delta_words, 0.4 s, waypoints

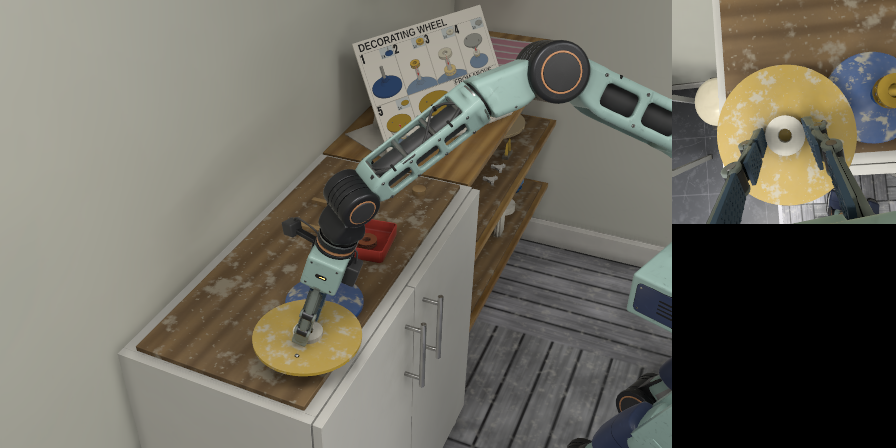R -82 924 1060, -29 95 10, 30 -1 96, 50. Camera 1018, -2 56 83, 100 4 0

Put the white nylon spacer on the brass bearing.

R right 10 up 59 away 72 cw 12 close 9
